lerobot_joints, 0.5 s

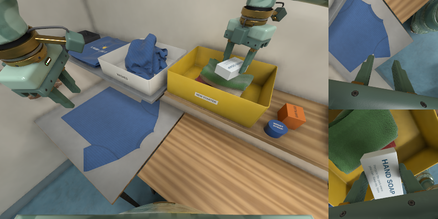R joints 117 37 -103 82 -110 117 62, 497 -232 606, 0 0 -100, -85 -53 0, 58. L joints 126 59 -98 131 -111 112 -56, 340 234 607, 21 1 -98, -98 0 -21, 36. Torso joints 540. Base. Head 0 48. Camera 98 0 826, 67 0 -74, 0 -100 0
{"right_j1.pos": 116.5, "right_j2.pos": 37.1, "right_j3.pos": -103.5, "right_j4.pos": 82.1, "right_j5.pos": -110.0, "right_j6.pos": 117.0, "right_j7.pos": 61.8, "right_grip.pos": 53, "left_j1.pos": 125.6, "left_j2.pos": 59.3, "left_j3.pos": -98.0, "left_j4.pos": 130.8, "left_j5.pos": -110.7, "left_j6.pos": 111.8, "left_j7.pos": -55.6, "left_grip.pos": 33, "t1.pos": 539.6, "forward.pos": 0.0, "left.pos": 0.0, "turn_left.pos": 0.0, "pan.pos": 0.0, "tilt.pos": 47.9}

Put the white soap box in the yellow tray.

{"right_j1.pos": 113.9, "right_j2.pos": 25.1, "right_j3.pos": -102.8, "right_j4.pos": 71.1, "right_j5.pos": -107.9, "right_j6.pos": 115.0, "right_j7.pos": 49.6, "right_grip.pos": 51, "left_j1.pos": 125.5, "left_j2.pos": 59.3, "left_j3.pos": -98.0, "left_j4.pos": 130.8, "left_j5.pos": -110.6, "left_j6.pos": 111.7, "left_j7.pos": -55.5, "left_grip.pos": 33, "t1.pos": 539.7, "forward.pos": 0.0, "left.pos": 0.0, "turn_left.pos": 0.0, "pan.pos": 0.0, "tilt.pos": 47.9}
